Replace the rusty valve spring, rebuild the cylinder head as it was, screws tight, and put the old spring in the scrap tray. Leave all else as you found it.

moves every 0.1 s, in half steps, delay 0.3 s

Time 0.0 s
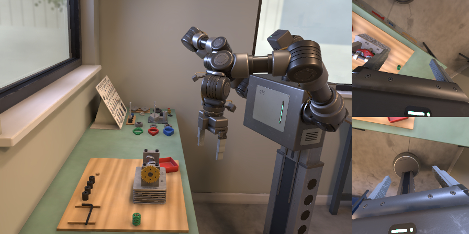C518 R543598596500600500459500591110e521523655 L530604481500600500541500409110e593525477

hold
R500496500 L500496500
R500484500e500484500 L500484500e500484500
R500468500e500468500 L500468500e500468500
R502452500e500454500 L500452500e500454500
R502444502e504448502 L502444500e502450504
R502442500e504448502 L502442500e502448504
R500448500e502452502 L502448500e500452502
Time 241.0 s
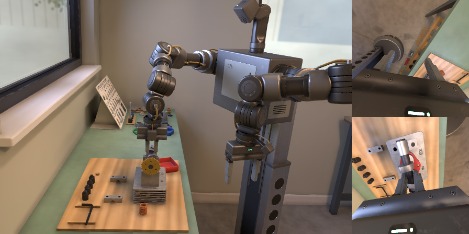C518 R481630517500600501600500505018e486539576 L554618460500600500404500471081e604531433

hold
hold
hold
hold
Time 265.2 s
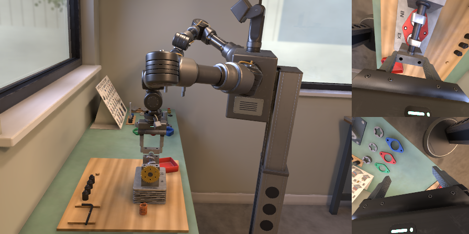C518 R501601670500600500581500441110e532512719 L479630534500600500400500495066e488537479

L500512500
L500512500
L500512500
L502510500
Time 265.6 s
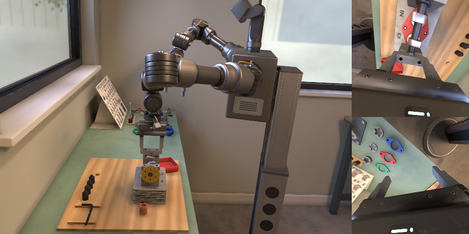C518 R501601670500600500581500441110e532512719 L479632534500600500400500495066e488538479

hold
hold
hold
L500500500
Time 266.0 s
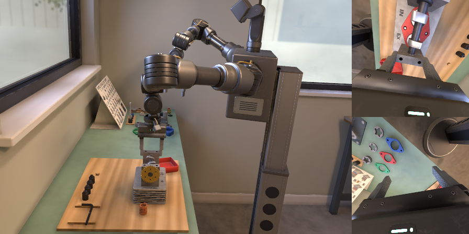C518 R501601670500600500581500441110e532512719 L479634534500600500400500495066e487540479

hold
hold
hold
L500500500500500500517
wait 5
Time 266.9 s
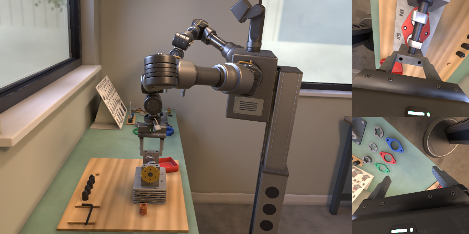C518 R501601670500600500581500441110e532512719 L479634534500600500400500495074e487540479

hold
L500494500
L500488500
L500480500
L500472500500500500489
L484466497
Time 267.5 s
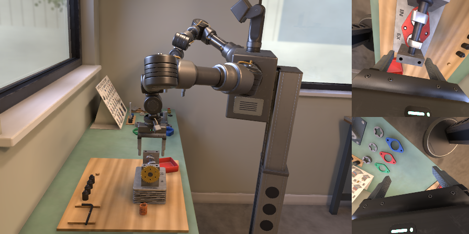C518 R501601670500600500581500441110e532512719 L479634534500600500400500495083e487539479

L466464492500500500475
L431472482
L403488476500500500488
L384508472e487504519
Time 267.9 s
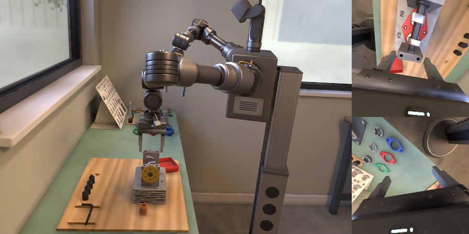C518 R501601670500600500581500441110e532512719 L478629534500600500400500495072e488537479

L382526472500500500492e478510531
L388546473e474522534
L394562473500500502493e469534542
L398570473
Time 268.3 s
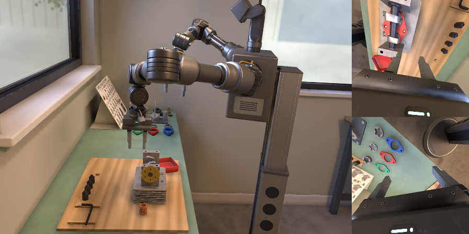C518 R501601670500600500581500441110e532512719 L462626530500600500400500495046e488535479

L398574473498500502493
L401574476
L405572478
L425564483
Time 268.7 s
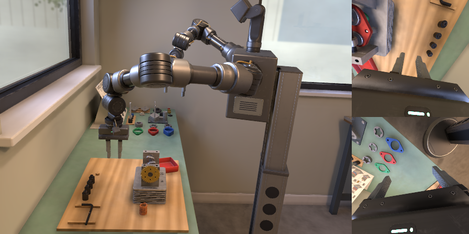C518 R501601670500600500581500441110e532512719 L441636524501600501400501495031e482541487

L451556489
L476542496
L492528499500500502497
L498514500
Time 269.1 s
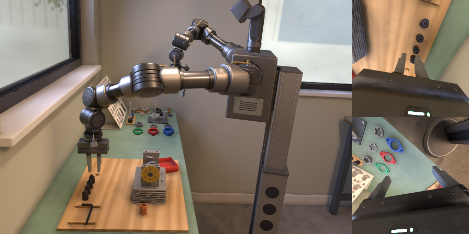C518 R500601670500600500581500441110e532512719 L423649520501600500400501495024e475552502

hold
hold
hold
hold
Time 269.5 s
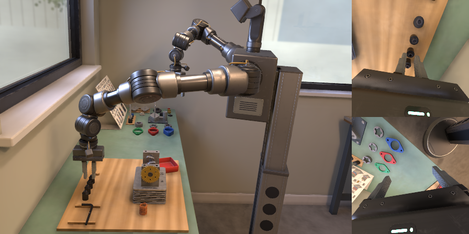C518 R501601670500600500581500441110e532512719 L420655519500600500400500495021e474557507

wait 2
L500506500
L500514500
L500518500
L500516500
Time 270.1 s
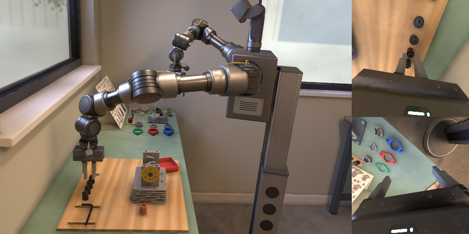C518 R501601670500600500581500441110e532512719 L420656519500600500400500495021e474557507

L500510500
hold
hold
L500500500500500500480
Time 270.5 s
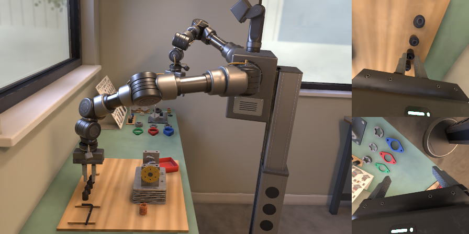C518 R501601670500600500581500441110e532512719 L420659519500600500400500495021e474560508

hold
hold
hold
hold
hold
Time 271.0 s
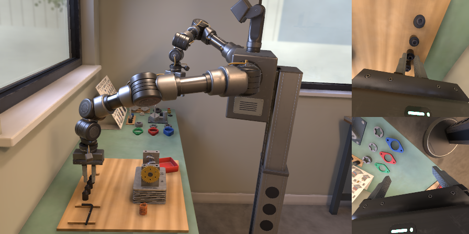C518 R501601670500600500581500441110e532512719 L420659519500600500400500495013e474560508

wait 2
L502488500
L502476500
L500460500
L502452500
L516438503
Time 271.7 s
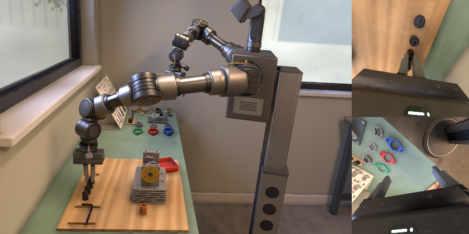C518 R501601670500600500581500441110e532512719 L420658519500600500400500495012e474560508

L534432508
L567428514
L595430520
L615432525
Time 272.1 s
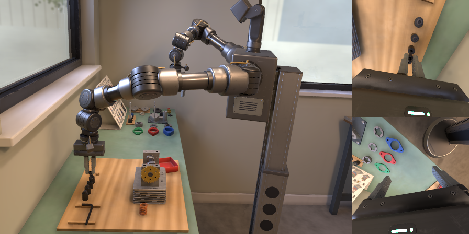C518 R500601670500600500581500441110e532512719 L422648519500600500400500495012e475553504

L619434526
L618434528e538452444
L617436526e535448456
L618436528e532436470
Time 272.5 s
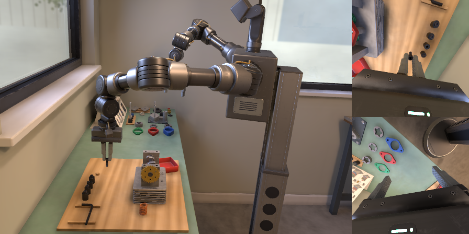C518 R501601670500600500581500441110e532512719 L440635524499600500400499495012e481543489

L621438526e529442478
L622448528e523454485
L619466526e515472491
L597490520e504488498
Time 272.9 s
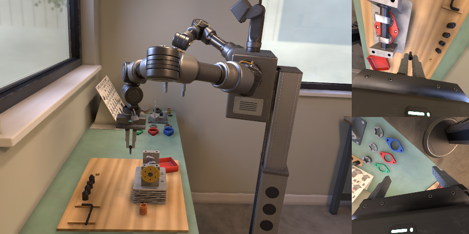C518 R501601670500600500581500441110e532512719 L462622529499600500400499495012e488534479

L565510514e496500506
L534520508
L512518505
L502510502
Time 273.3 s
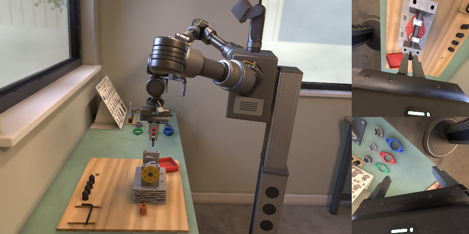C518 R501601670500600500581500441110e532512719 L482617533499600500400499495012e492527477

hold
hold
hold
hold
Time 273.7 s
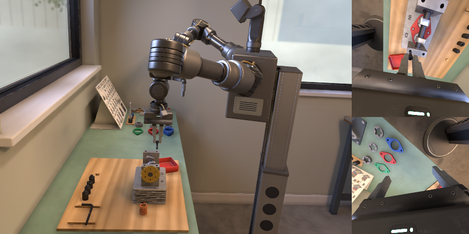C518 R500601670500600500581500441110e532512719 L485620534500600500400500495012e491528478

hold
hold
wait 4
L500504500
L500508500
